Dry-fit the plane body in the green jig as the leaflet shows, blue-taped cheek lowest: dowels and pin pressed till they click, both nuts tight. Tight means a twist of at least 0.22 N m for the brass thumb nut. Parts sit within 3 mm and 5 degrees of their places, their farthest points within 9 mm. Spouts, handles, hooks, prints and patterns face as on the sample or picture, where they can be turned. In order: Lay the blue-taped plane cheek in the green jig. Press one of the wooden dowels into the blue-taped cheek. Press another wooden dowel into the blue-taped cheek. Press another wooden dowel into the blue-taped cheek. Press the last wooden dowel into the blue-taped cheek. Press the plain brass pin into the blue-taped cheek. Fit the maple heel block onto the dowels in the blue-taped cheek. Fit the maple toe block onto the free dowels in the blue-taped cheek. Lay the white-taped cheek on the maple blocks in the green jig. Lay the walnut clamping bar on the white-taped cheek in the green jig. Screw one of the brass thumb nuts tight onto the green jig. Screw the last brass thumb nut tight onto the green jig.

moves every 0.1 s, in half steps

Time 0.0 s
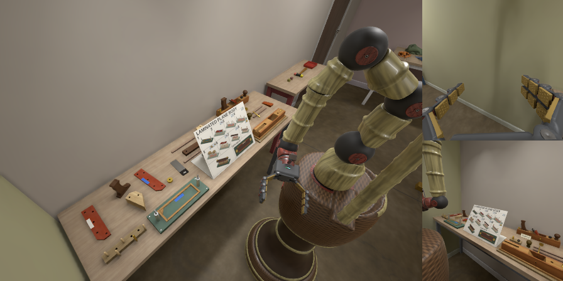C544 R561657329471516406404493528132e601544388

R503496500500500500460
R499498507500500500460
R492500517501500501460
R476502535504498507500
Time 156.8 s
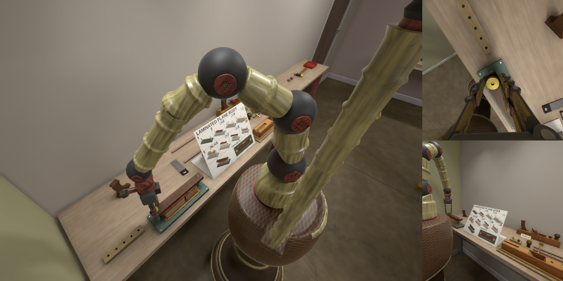C544 R439699349501600500464500593039e504547354

R503496500500410500500
R503496500500386500500
R503496500500384500500
R501496501500384500500
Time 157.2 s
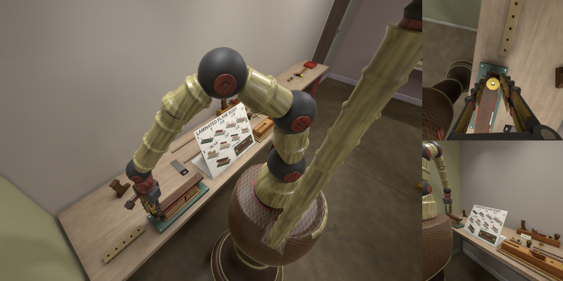C544 R439699348501600500408501540039e504546353

R503496503500384500500
R504496501500386500500
R504498501500386500500
R503498500500384500500
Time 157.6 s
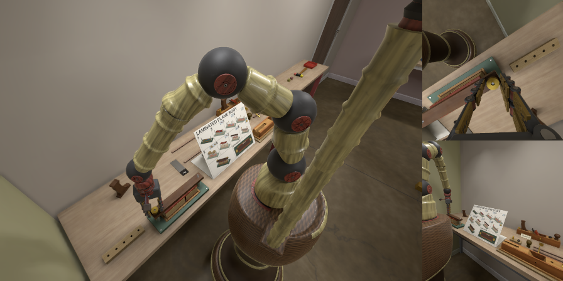C544 R439699349501600500405501470039e504546354

R503496500500384500500
R503496500500384500500
R503496500500384500500
R504498501500384500500
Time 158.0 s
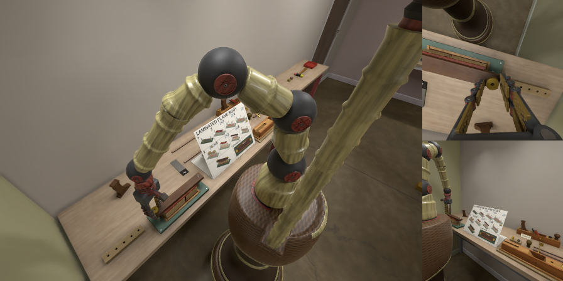C544 R439699348501600500457500410039e504546353

R503496503500386500500
R503496503501386499500
R503496500500384500500
R503498500500384500500
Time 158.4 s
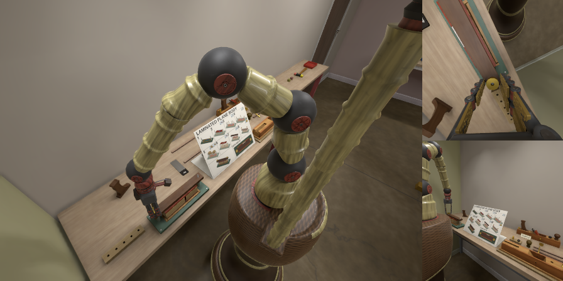C544 R439699349501600500546499411039e503546354

R503496500500384500500
R503496500500384500500
R503496500500384500500
R503498500500386500500
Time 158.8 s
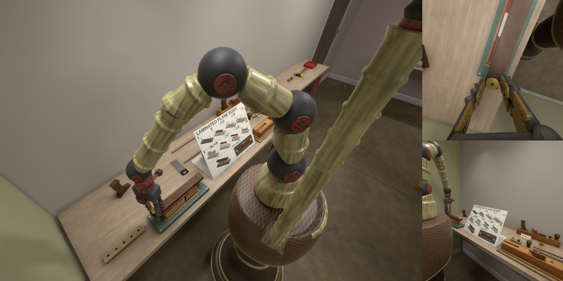C544 R439699349501600500593499463039e503546354

R503498500500386500500
R501496501500384500500
R503496503500384500500
R504496501500384500500
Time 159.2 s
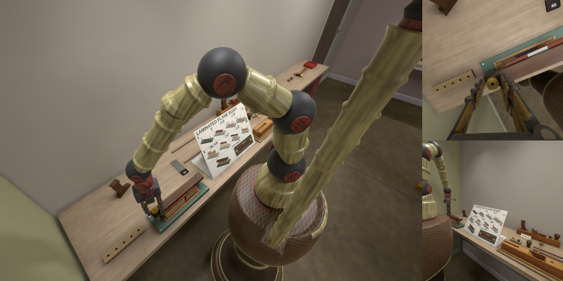C544 R439699349501600500586499552039e503546354

R504496501500386500487
R503496500500384500500
R503496500500392500500
R503498500499430501500
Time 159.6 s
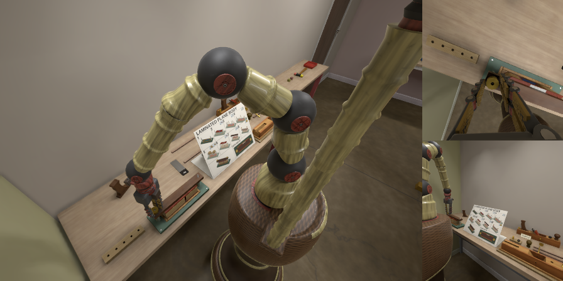C544 R439699349501600500532499595037e503546353

R503496500499472501500
hold
hold
R503496500500546500495
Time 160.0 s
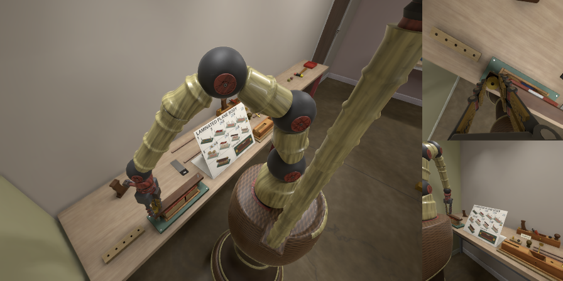C544 R439699349501600500522500598030e504546354

R503496500500592500500
R503496500500614500500
R504496501500616500500
R504496501500616500500
